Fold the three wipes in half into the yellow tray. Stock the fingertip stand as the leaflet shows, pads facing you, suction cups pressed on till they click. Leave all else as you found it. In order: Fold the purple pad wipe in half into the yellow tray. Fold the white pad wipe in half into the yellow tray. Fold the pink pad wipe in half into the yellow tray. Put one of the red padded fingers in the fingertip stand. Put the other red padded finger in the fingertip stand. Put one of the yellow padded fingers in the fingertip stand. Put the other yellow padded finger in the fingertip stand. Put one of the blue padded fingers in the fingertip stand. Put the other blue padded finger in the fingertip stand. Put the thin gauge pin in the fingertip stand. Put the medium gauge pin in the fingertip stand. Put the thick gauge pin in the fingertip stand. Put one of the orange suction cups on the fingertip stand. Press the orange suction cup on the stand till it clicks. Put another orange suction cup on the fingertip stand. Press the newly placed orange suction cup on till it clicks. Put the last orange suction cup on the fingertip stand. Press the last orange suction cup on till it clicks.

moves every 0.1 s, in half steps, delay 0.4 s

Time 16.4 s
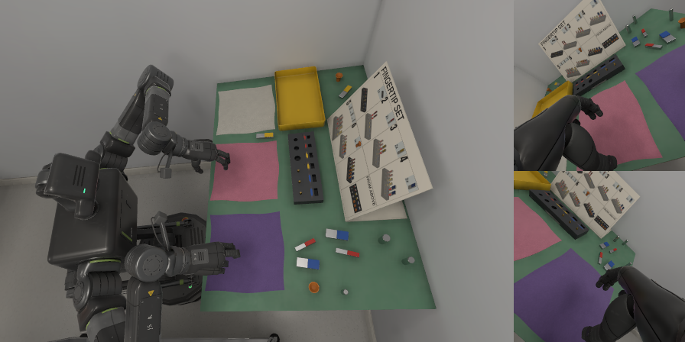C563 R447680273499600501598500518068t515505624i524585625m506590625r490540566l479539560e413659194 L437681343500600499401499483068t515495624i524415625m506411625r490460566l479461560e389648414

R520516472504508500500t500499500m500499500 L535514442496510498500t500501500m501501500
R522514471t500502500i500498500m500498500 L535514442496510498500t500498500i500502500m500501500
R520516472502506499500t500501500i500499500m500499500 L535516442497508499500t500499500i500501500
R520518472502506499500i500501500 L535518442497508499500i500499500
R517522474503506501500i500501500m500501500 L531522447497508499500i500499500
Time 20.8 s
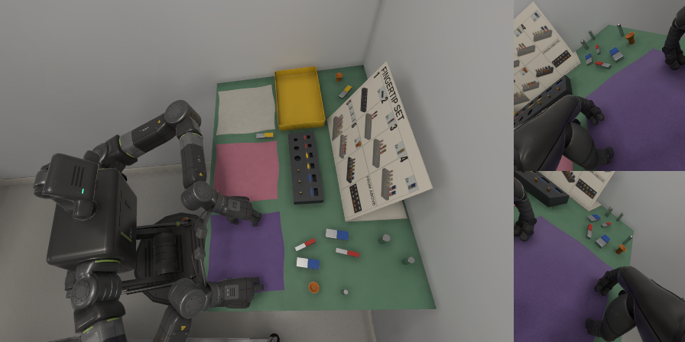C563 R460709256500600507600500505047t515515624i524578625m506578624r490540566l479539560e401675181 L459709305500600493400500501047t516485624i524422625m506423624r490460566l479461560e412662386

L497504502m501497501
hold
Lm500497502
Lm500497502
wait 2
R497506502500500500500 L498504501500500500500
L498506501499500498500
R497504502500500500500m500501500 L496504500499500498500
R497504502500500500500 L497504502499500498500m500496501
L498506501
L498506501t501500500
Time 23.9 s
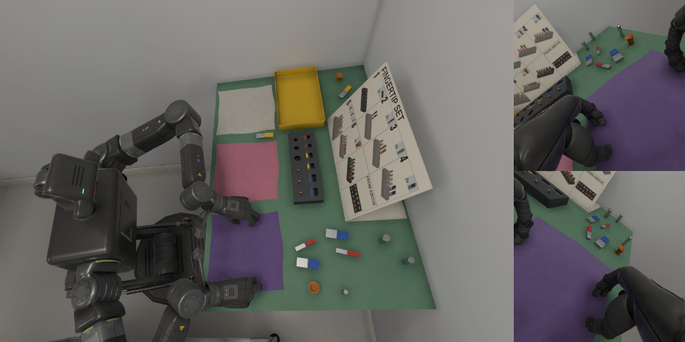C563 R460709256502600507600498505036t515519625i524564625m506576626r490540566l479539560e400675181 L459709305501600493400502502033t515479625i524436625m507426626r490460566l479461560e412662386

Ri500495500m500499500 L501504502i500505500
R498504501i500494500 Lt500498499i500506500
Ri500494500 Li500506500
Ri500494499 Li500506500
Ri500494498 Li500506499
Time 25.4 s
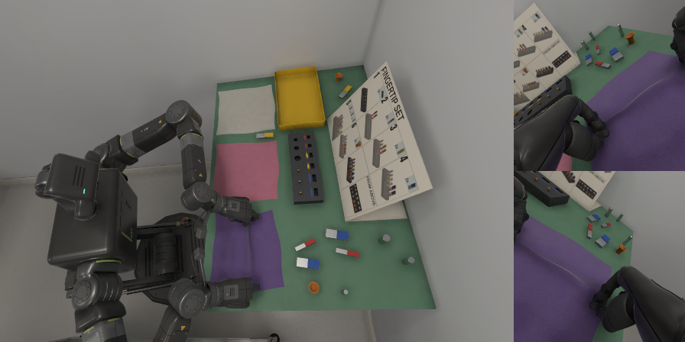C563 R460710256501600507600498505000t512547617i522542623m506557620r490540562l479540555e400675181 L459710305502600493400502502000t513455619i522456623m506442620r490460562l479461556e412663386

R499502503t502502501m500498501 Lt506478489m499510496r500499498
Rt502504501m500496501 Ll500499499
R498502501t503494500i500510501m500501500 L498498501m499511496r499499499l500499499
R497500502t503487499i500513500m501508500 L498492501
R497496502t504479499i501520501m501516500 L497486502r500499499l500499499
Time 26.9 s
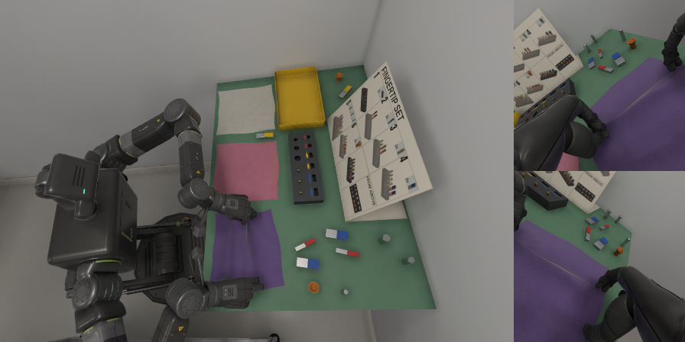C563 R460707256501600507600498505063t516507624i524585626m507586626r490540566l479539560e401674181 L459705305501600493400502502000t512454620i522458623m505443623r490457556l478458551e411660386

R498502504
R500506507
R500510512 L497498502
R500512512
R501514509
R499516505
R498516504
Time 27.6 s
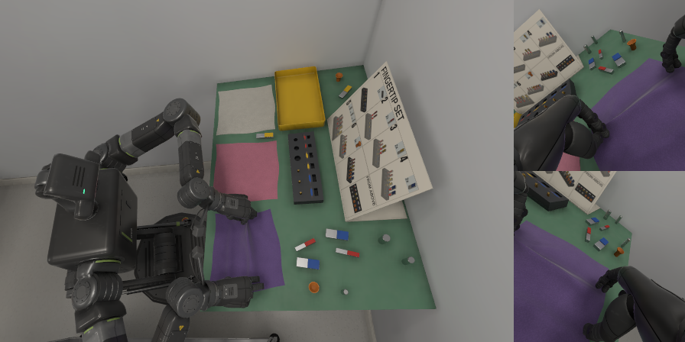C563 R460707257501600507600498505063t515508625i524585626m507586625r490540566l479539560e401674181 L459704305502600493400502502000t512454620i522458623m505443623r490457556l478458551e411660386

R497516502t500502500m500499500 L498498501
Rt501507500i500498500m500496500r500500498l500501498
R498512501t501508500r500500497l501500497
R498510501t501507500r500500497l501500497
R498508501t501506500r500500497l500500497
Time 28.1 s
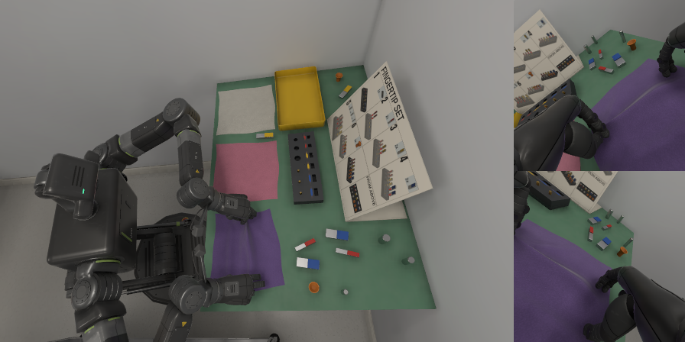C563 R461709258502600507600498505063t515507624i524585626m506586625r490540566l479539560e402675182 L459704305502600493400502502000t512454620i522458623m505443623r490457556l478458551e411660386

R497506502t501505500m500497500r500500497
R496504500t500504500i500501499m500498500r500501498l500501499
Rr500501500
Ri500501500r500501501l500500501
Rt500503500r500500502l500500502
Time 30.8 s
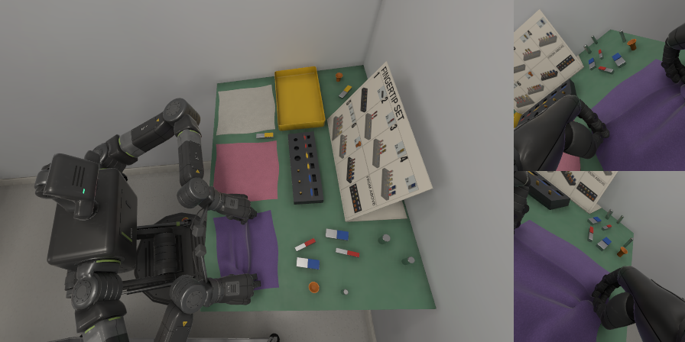C563 R461710258502600507600497505000t518548618i524561624m506558623r490542557l478541552e402675182 L459704305502600493400502502000t512454620i522458623m505443623r490457556l478458551e411660386

Rt498493503i500498500
R496506500t498493503i500499500m500500501r500500501l501499501
Rt498493503r500499503l501499502
Rt498493502r500499504l501499503
Rt498494502r500499504l500499503
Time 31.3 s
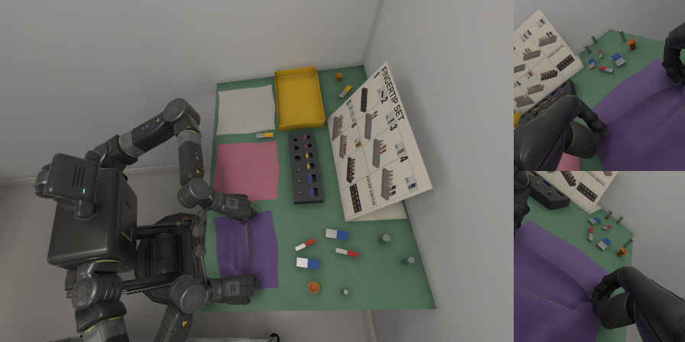C563 R461710258503600507600497505000t518545620i523560625m506558624r490543556l478542551e402675182 L459704305501600493400502502000t512454620i522458623m505443623r490457556l478458551e411660386

Rr500499503l500499503
Rt498496501r500499503l500499503
Rt498495501i500501500
Rm501501501r500500502l501500502
hold
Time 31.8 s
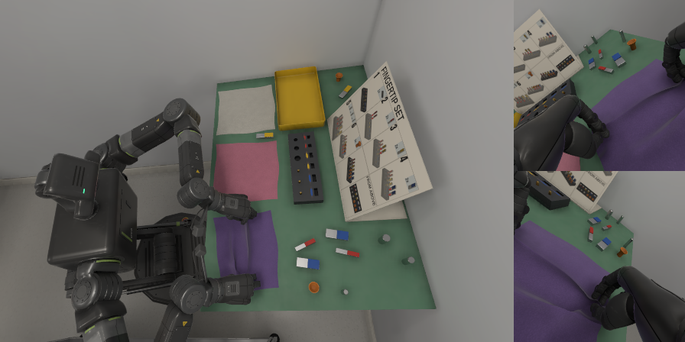C563 R461710258502600507600497505004t517540623i523559625m506557624r490541560l478540554e402675182 L459704305501600493400502502000t512454620i522458623m505443623r490457556l478458551e411660386

Rr500500501
R494506501t499497501i500499500r500500501l500500501
Rt499502500i500497500m500498500
R494504501t500508498i499494499m499495499r500500498l500500498
Rt500512496i499492498m499493498r500500497
R496504500i499493497
Rt500512495i499493497m500493497r500500497l501501498
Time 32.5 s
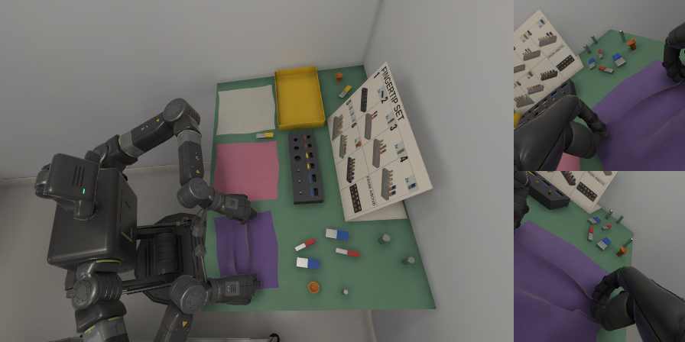C563 R461710258502600507600497505005t517538623i524560625m507558624r490541564l479540558e402675182 L459704305501600493400502502000t512454620i522458623m505443623r490457556l478458551e411660386

R496502500l501501498
Rr500500497l500501498
Rr500501497l500500498
R497504502l500500498
Rr500501498l500501498
hold
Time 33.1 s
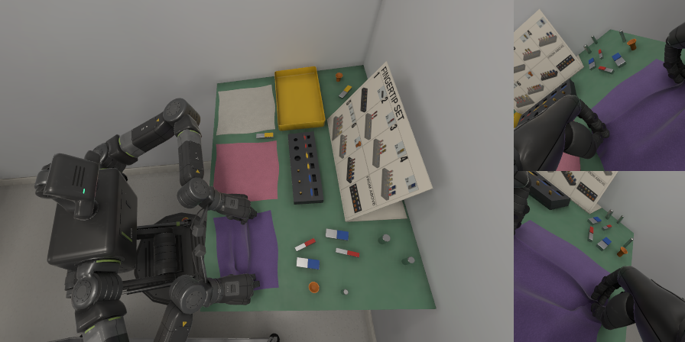C563 R461709258502600507600498505001t516541622i524558625m506557624r490541560l479540555e402675182 L459704305501600493400502502000t512454620i522458623m505443623r490457556l478458551e411660386

Rr499501499l500501499
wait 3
R497496499 L498494501
R496490500 L498488501
R496482500 L498484501
R497474502 L498482501
R498470501t501510496 L498480501
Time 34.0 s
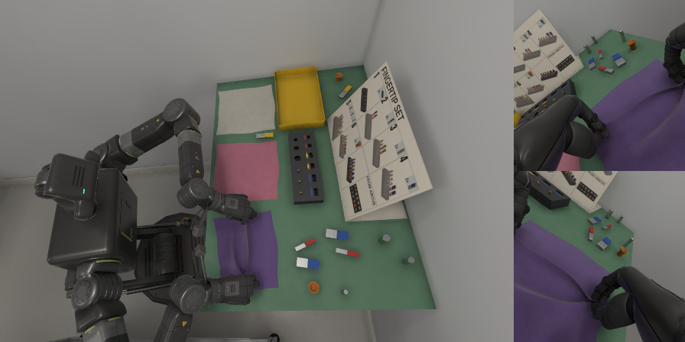C563 R461709258502600507600498505001t516542622i524558625m506557624r490542556l478542551e402675182 L459704305501600493400502502000t512454620i522458623m505443623r490457556l478458551e411660386

R498468501 L498478501
R498468501 L499480503
R497468502 L499480503
R498470501 L498480504
R497474502 L497480502
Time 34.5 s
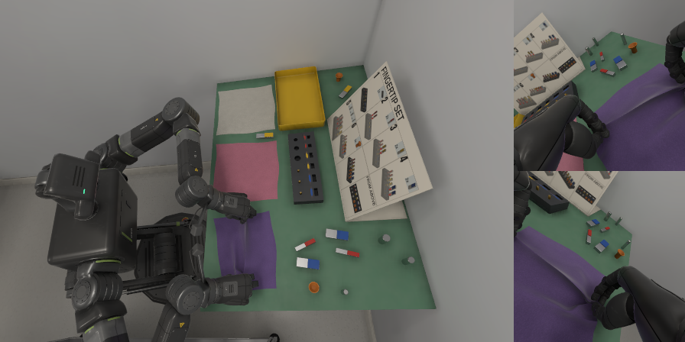C563 R460705258502600507600498505000t516542622i523556624m506556624r490542556l478542551e403674182 L459700305502600493400502502000t512454620i522458623m505443623r490457556l478458551e411659386

R498476501 L498482501
R498476501 L498484501
R498478501 L498486501
R498480501 L498488501
R496484500 L498488501
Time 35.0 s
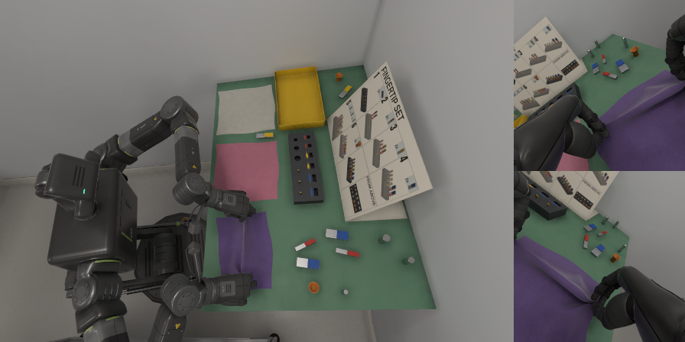C563 R460699258501600507600498505000t516542622i523556624m506556624r490542556l478542551e404672183 L459696305502600493400502502000t512454620i522458623m505443623r490457556l478458551e411657385

R498486501 L498490501e498490497
R498488501 L498492501
R498490501 L497494502
R497492502
L497496502
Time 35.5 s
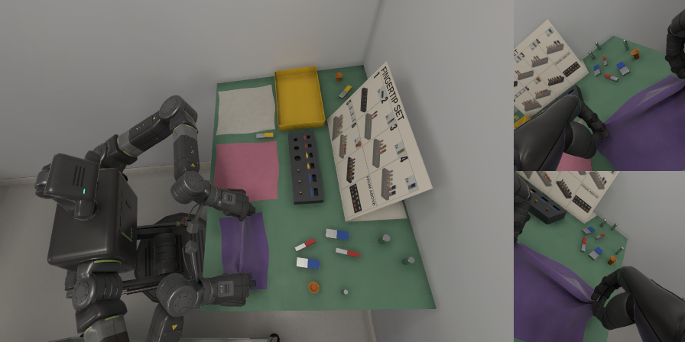C563 R460694258501600507600498505000t516542622i523556624m506556624r490542556l478542551e405671184 L460693305501600493400502502000t512454620i522458623m505443623r490457556l478458551e410655385

hold
R498498501
hold
hold
hold
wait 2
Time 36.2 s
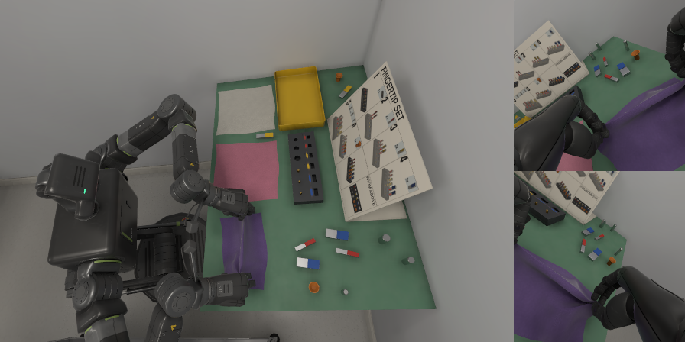C563 R460693258501600507600498505000t516542622i523556624m506556624r490542556l478542551e405671184 L459692305501600493400502502000t512454620i522458623m505443623r490457556l478458551e410654385

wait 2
R498486501 L498486501m501511495
R497474499 L499474503
R497460499 L498462504
R496456500 L497458502
R498450501e507476508 L497452502
R498450501 L498450501
R499450498 L498450504
R497454499 L498454504
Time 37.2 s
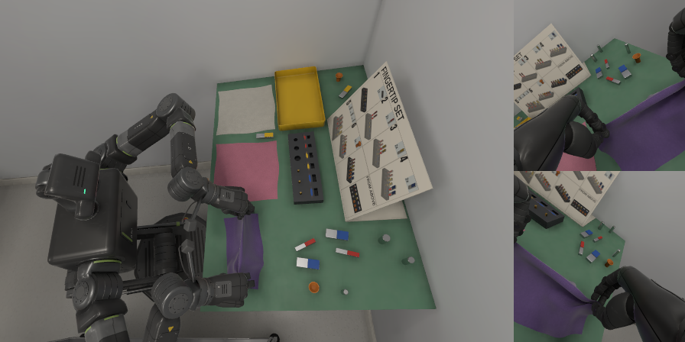C563 R460688258501600507600498505000t516542622i523556624m506556624r490542556l478542551e406669185 L459688305501600493400502502000t513454620i522458623m506443623r490457556l478458551e409652384

R497456499 L498458504
R498460501 L497462502
R497464499 L498464504
R497468499 L499468503
R497472499 L499472503
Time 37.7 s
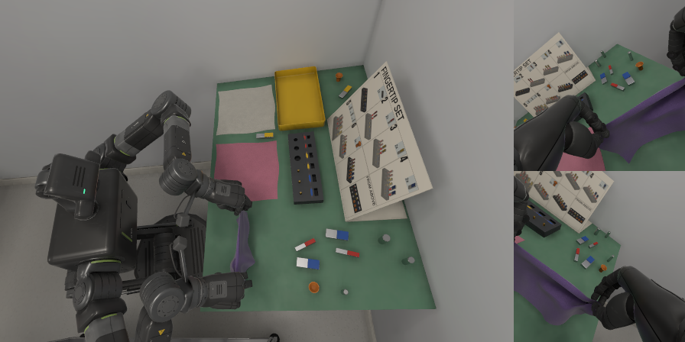C563 R460677257501600507600498505000t516542622i524556624m506556624r490542556l478542551e407665187 L459677305501600493400502502000t513454620i522458623m506443623r490457556l478458551e408647383

R498476501 L497478502
R498480501 L497482502e493486497
R498484501 L498484504e495488496
R497488499 L498488504
hold
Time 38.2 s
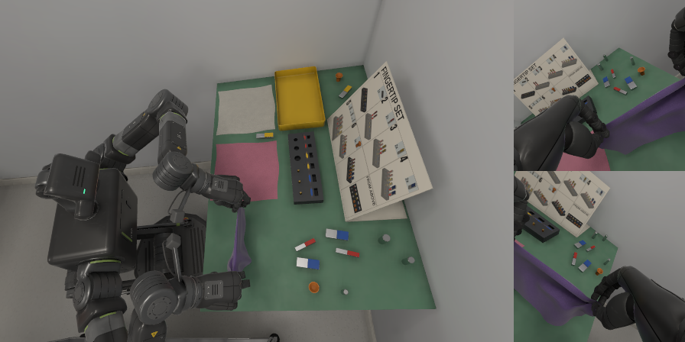C563 R460670257501600507600498505000t516542622i524556624m506556624r490542556l478542551e409662189 L460670306501600493400502502000t513454620i522458623m507443623r490457556l478458551e407644381

hold
hold
hold
R497498502
hold
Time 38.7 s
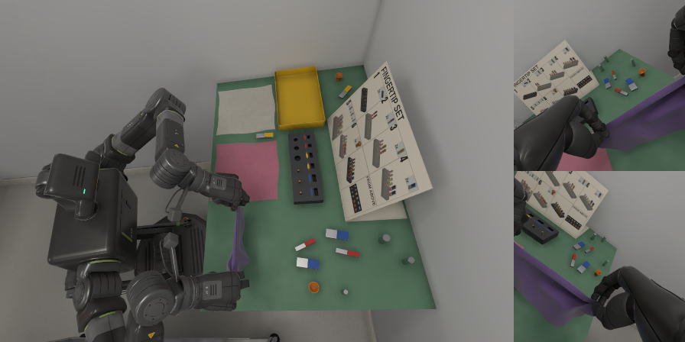C563 R460667257501600507600498505000t516542622i524556624m506556624r490542556l478542551e409660190 L459667306501600493400502502000t513454620i522458623m507443623r490457556l478458551e406642381

hold
hold
hold
hold
hold
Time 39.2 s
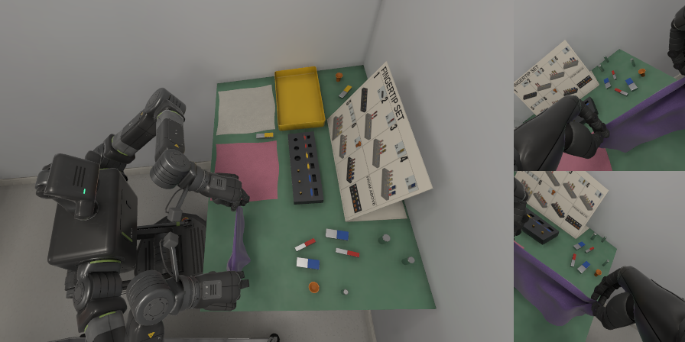C563 R460667257501600507600498505000t516542622i524556624m506556624r490542556l478542551e409660190 L459667306501600493400502502000t513454620i522458623m507443623r490457556l478458551e406642381

hold
hold
hold
hold
hold
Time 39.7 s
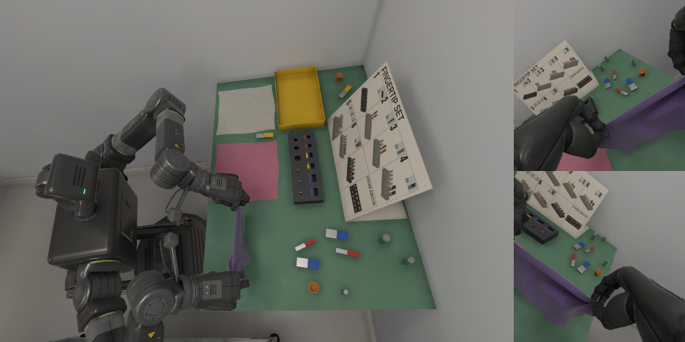C563 R460667257501600507600498505000t516542622i524556624m506556624r490542556l478542551e409660190 L459667306501600493400502502000t513454620i522458623m507443623r490457556l478458551e406642381

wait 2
R497498518 L498498520
R495498538501502502500 L498498539501502502500
R493500558502502503500 L497500558502502503500
R492500565503502505500 L498500567503502505500
R491500571503502505500e532476542 L496502572503502505500
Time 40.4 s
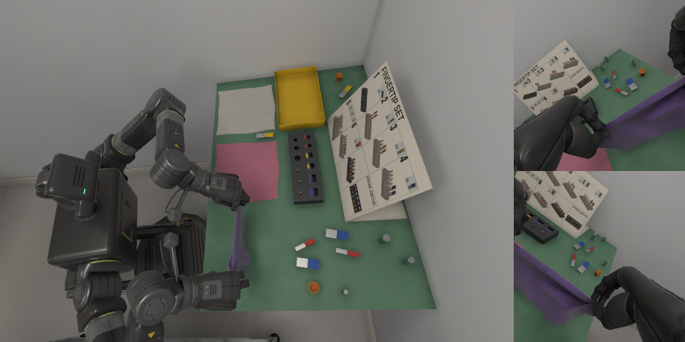C563 R460667257501600507600498505000t516542622i524556624m506556624r490542556l478542551e409660190 L459667306501600493400502502000t513454620i522458623m507443623r490457556l478458551e406642381

R490500576503502505500 L497500576503504505500
R488500582503502505500 L495500582503504505500e478512557
R489500583503502505500 L496498584505504504500e478512553
R491500582503504505500 L495500582505504504500e475512552
R491502582503504505500 L496504579503504505500e476516549
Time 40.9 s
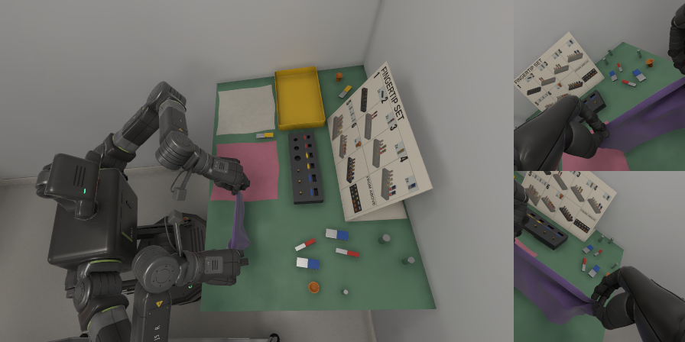C563 R459668271498600509600502503000t516542622i524556624m506556624r490542556l478542551e416657197 L459668320498600495400498503000t513454620i522458623m507443623r490457556l478458551e404645390

R491500582503504505500 L497500581503504505500
R491500582503502505500 L497498581503504505500
R490500581505502504500 L497498581503504505500
R490500581505502504500 L496500579505502504500
R490500581503504505500 L497502581505502504500
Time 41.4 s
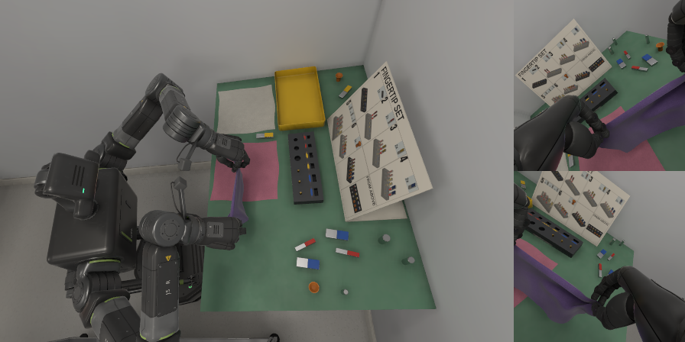C563 R457669291494599511600506501000t516542622i524556624m506556624r490542556l478542551e424650211 L458669339494600498400494507000t513454620i522458623m507443623r490457556l478458551e398648403

R490502581503504505500 L496502579506504506500
R490502581503504505500e513486572 L497502581504504507500
R490502581505502504500e509486574 L496500579503504505500
R490500581505502504500e506488573 L498498578503504505500
R490500581505502504500e505492574 L496500579505504504500
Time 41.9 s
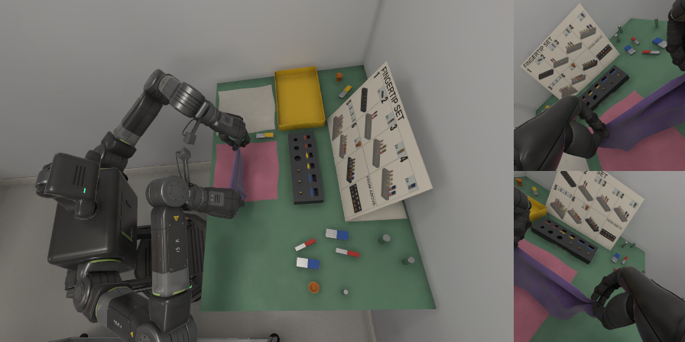C563 R455669311490598514599511499000t516542622i524556624m506556624r490542556l478542551e430647228 L458669359490599501401490509000t513454620i522458623m507443623r490457556l478458551e392652414

R492500580503502505500 L498500578505502504500
R492502577503504505500 L498502578505502504500t506479489
R491502578503504505500 L497500576503504505500e481502518
R491500575505504504500 L497500574503504505500
R491500571505502504500 L496500572505504504500m499512494
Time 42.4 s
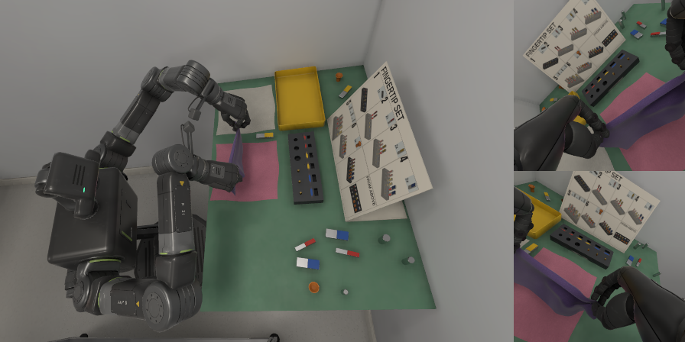C563 R453670331486598517599515497000t516542622i524556624m506556624r490542556l478542551e432644246 L457670379485599505402485512000t513454620i522458623m507443623r490457556l478458551e386655421

R492498568505502504500 L498498567505502504500
R492500561e485496560 L496500560505502504500
R492500556504502502500e480488552 L497500553502502503500
R494500548504502502500e476478545 L496498549504502502500
R493500544502502503500e473480541 L498500543502502503500
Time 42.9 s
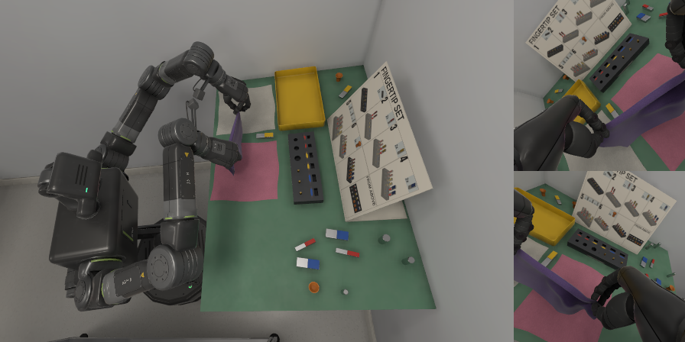C563 R451671350482596519598519495000t516541622i524556624m506556624r490542556l478542551e431644264 L457671398482598508403481515000t513453620i522458623m507443623r490457556l478458551e381656425

R496498537502502503500e474480534 L498496536
R495498531 L497498530501502502500
R497498525503502501500 L497498525503502501500
R495498519 L500498519
R496498509 L499498510
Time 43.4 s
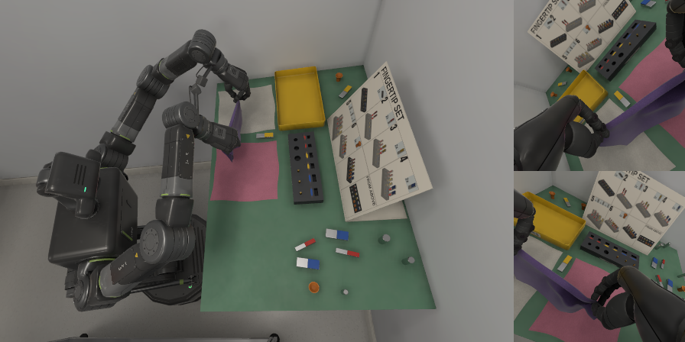C563 R449671363479595521597523494000t516541622i524556624m506556624r490542556l478542551e426640277 L456671411479597510404477516000t513453620i522458623m507443623r490457556l478458551e378657427

hold
hold
hold
hold
hold
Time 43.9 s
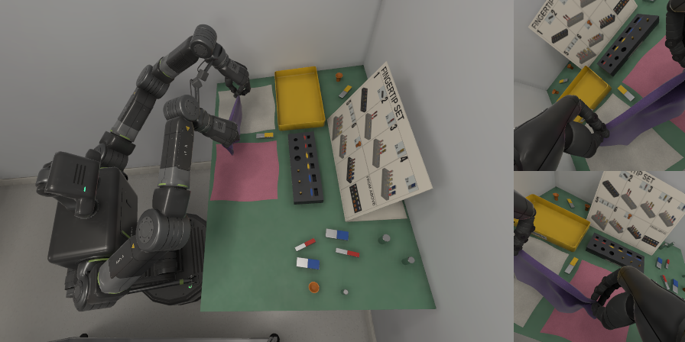C563 R449672369479595522597523493000t516541622i524556624m506556624r490542556l478542551e423639282 L456671416478597511404477517000t513453620i522458623m507443623r490457556l478458551e378657427

R499498494 L500498496
L499498494
hold
L498496497
hold
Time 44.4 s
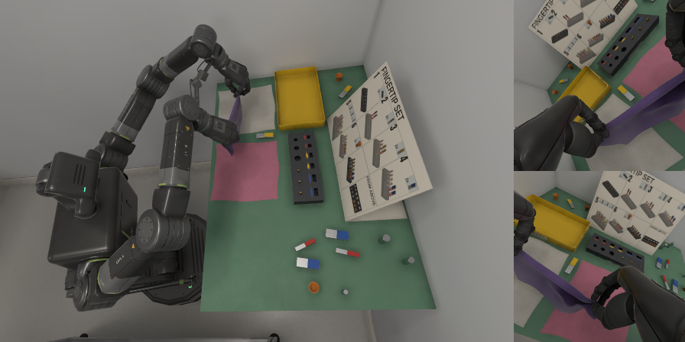C563 R449672369479595522597523493000t516541622i524556624m506556624r490542556l478542551e423639282 L456671416478597511404477517000t513453620i522458623m507443623r490457556l478458551e378657427

hold
B501500500
B507501503
B517503508
B529505514
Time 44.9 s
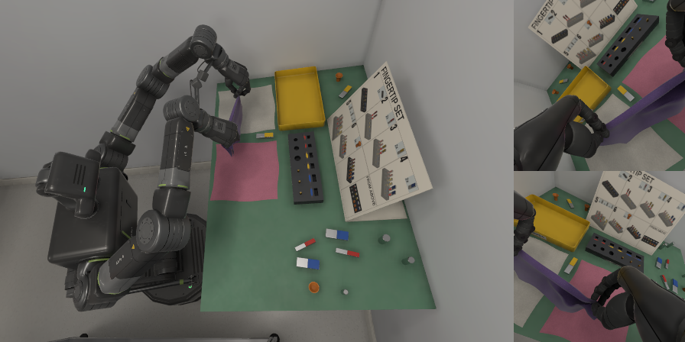C563 R449672368479595522597523493000t516541622i524556624m506556624r490542556l478542551e423639282 L456671416478597511404477517000t513453620i522458623m507443623r490457556l478458551e378657427

B538507519
B547509523
Lt506479489 B552510525
B555510527
L495494496500500500500 B555510527
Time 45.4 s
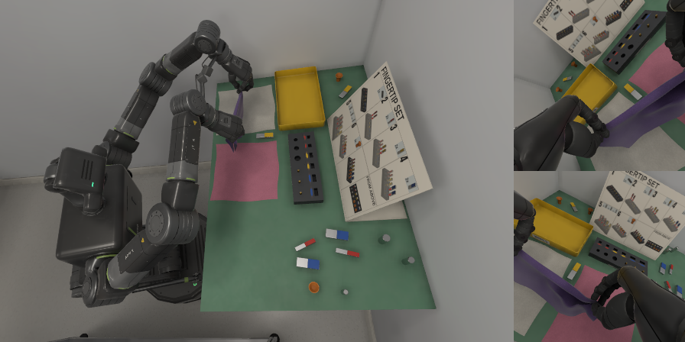C563 R454671375478595522597523495000t516541622i524556624m506556624r490542556l478542551e430639287 L460671422478597511404477514000t513453620i522458623m507443623r490457556l478458551e382657430

B552510526
B547509523
B540507519
B530505514
B519503509
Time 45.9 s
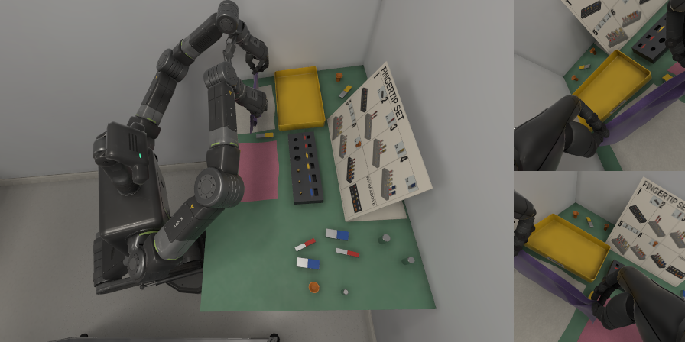C563 R473672398476595520597523505000t516542622i523556624m506556624r490542556l478542551e455639307 L475672446477597508403476505000t513453620i522458623m507443623r490457556l478458551e394657446

hold
hold
hold
hold
hold
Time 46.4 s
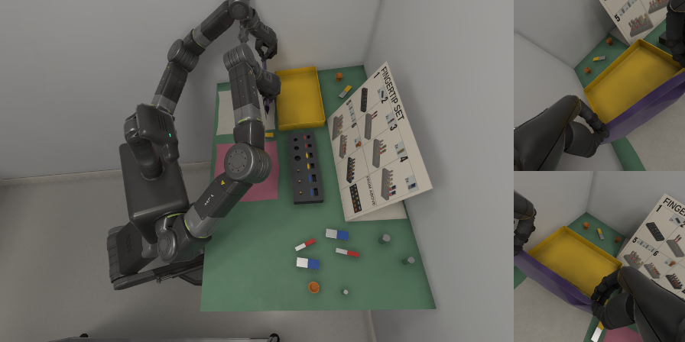C563 R483672412475595518597523510000t516542622i523556624m506556624r490542556l478542551e472639322 L482672460476597507403476500000t513453620i522458623m507443623r490457556l478458551e402657457

hold
hold
hold
R498498497 L498496497
hold
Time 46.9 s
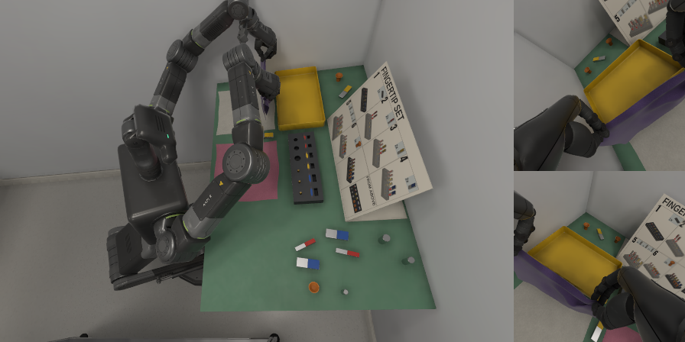C563 R483672412475595518597523510000t516542622i523556624m506556624r490542556l478542551e472639323 L482672460476597507403476500000t513453620i522458623m507443623r490457556l478458551e403657457

hold
hold
R498496497
hold
hold
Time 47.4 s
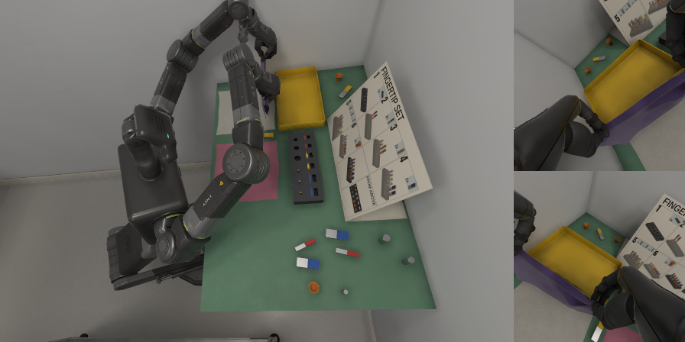C563 R483672412475595518597523510000t516542622i523556624m506556624r490542556l478542551e473639323 L482671460476597507403476500000t513453620i522458623m507443623r490457556l478458551e403657457

hold
hold
hold
hold
hold
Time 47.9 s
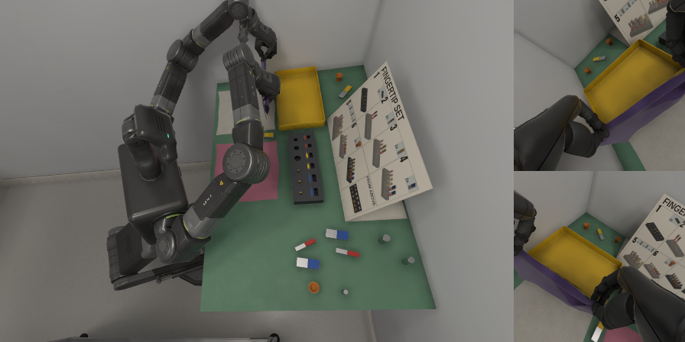C563 R483672412475595518597523510000t516542622i523556624m506556624r490542556l478542551e472639323 L482671460476597507403476500000t513453620i522458623m507443623r490457556l478458551e403657457

hold
hold
hold
hold
hold
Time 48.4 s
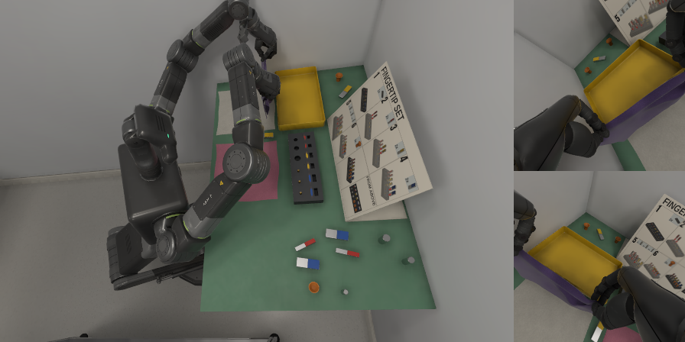C563 R483672412475595518597523510000t516542622i523556624m506556624r490542556l478542551e472639323 L482671460476597507403476500000t513453620i522458623m507443623r490457556l478458551e403657457

hold
hold
hold
hold
hold
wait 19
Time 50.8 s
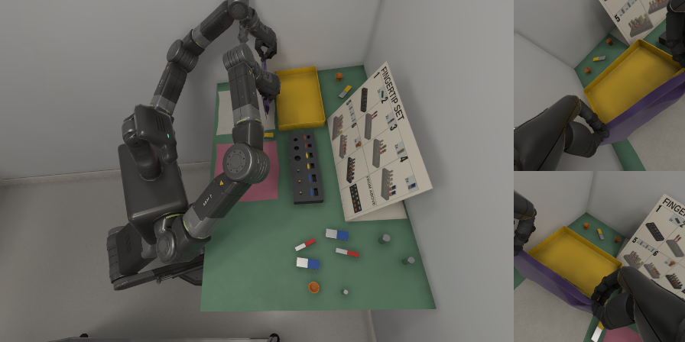C563 R483672412475595518597523510000t516542622i523556624m506556624r490542556l478542551e472639323 L482671460476597507403476500000t513453620i522458623m507443623r490457556l478458551e403657457

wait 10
R501506495 L501506495
R505516492 L505516492
R509526492 L508526493
R511528491 L512528493
R515530491 L516530492
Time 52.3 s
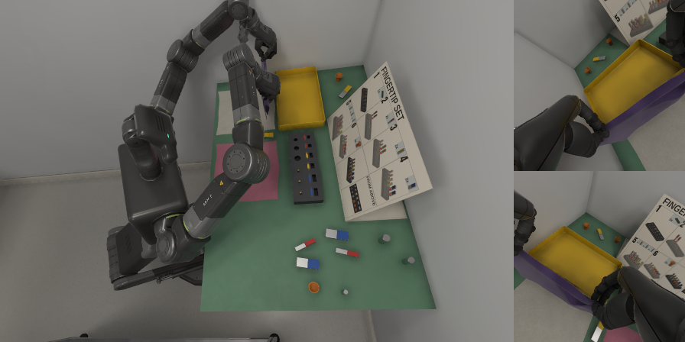C563 R483672412475595518597523510000t516542622i523556624m506556624r490542556l478542551e472639323 L482672460476597507403476500000t513453620i522458623m507443623r490457556l478458551e403657457

R523528491502500499500 L521528492
R530526491501500497500 L528526493501500497500
R534522494 L534522494501500495500
R536518497501502495500 L537518496
R538514498501502495500 L537514499501500495500
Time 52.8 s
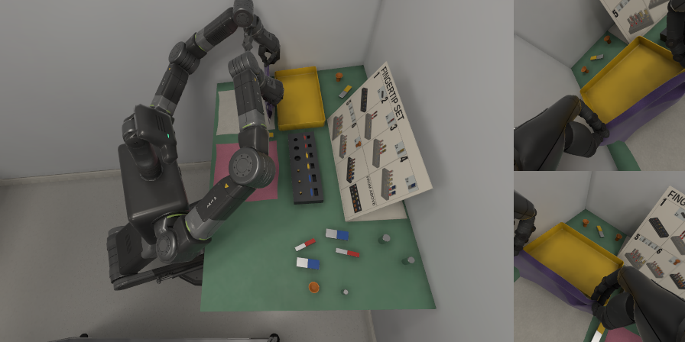C563 R486678411475595518597523510000t516542622i523556624m506556624r490542556l478542551e476642321 L485678459476597507403476500000t513453620i522458623m507443623r490457556l478458551e403660458

R540512497500502493500 L538510498500502493500
R541512494 L538510498
R540512497501502495500e502508503 L540512497499500494500
R538512498501500495500 L540512497500500493500
R538510498500500493500 L538512498
